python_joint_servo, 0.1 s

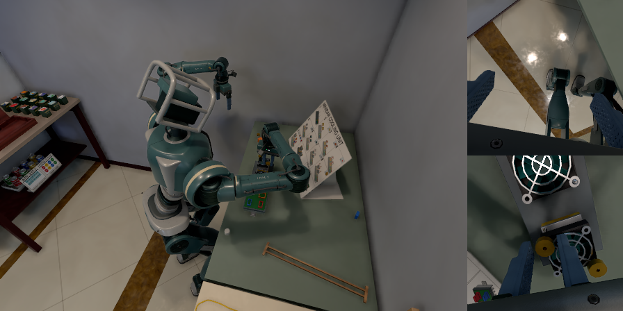R joints 91 28 -92 103 -89 89 -144, 432 -73 102, 0 -1 -100, -63 78 -1, 28. L joints 135 61 -112 110 -64 101 -133, 385 288 280, 0 0 -100, 0 -100 0, 110. Torso joints 295. Base. Camera -154 -761 1011, 35 63 -69, 86 -51 -2
right.servo_j([1.595, 0.486, -1.599, 1.790, -1.558, 1.554, -2.514])
right.gripper.move(0.028)
left.servo_j([2.364, 1.063, -1.947, 1.916, -1.113, 1.757, -2.317])
left.gripper.move(0.110)
torso.move(0.295)
base.move(0.000, 0.000, 0.000)

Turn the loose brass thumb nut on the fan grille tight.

right.servo_j([1.598, 0.485, -1.610, 1.788, -1.557, 1.545, -2.140])
right.gripper.move(0.000)
left.servo_j([2.361, 1.066, -1.949, 1.921, -1.117, 1.752, -2.316])
torso.move(0.297)
